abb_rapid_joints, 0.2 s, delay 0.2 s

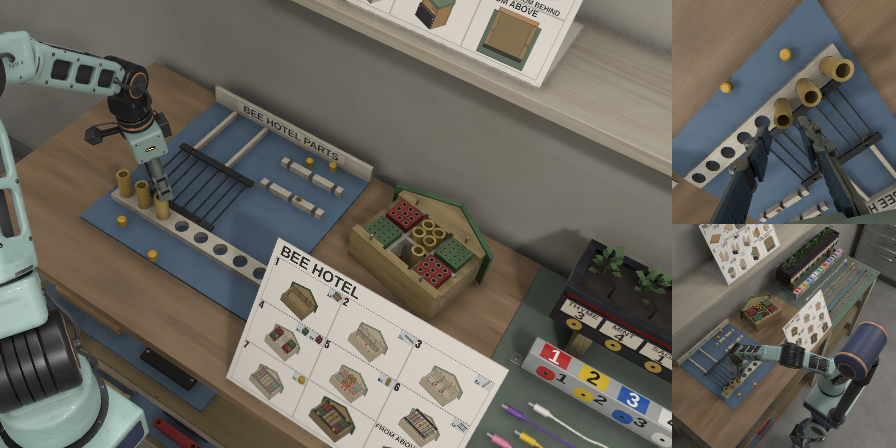R joints -59 43 -40 102 29 42 34, 500 224 122, 12 -6 -99, 47 89 0, 38. Torso joints 447. Base. Camera -168 -488 1201, 57 27 -78, 53 -84 9
MoveAbsJ [-58.6,42.6,-39.9,101.8,29.5,42.3,33.8], vmax, fine, tool0;
g_MoveTo 38.1;
Set_torso [447.1];
Set_base [0.0,0.0,0.0];

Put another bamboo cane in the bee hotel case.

MoveAbsJ [-57.5,44.1,-38.6,101.8,30.4,40.7,33.2], vmax, fine, tool0;
Set_base [0.0,-0.2,0.0];
